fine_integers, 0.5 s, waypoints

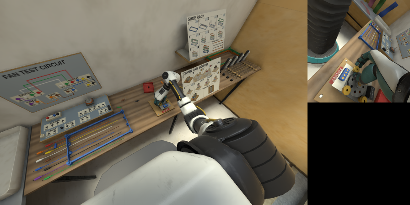R 425 -302 896, 1 0 -100, -10 99 0, 24, tips 15 28 124, 24 66 125, 6 66 125, -9 39 63, -22 40 57. Base. Head -29 55. Camera 55 -37 1553, 50 -28 -82, -49 -87 0
42503,-30182,89607,-1574,31294,-50,2370,1494,2758,12380,2351,6642,12527,633,6616,12515,-932,3948,6286,-2177,3993,5696,0,0,0,-5074,9578

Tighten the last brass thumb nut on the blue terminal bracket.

42381,-30218,89591,-1811,31352,3,1585,1498,3066,12476,2352,6248,12527,654,6120,12515,-1034,4048,6575,-2073,3884,5971,-2,6,5,-5077,9578
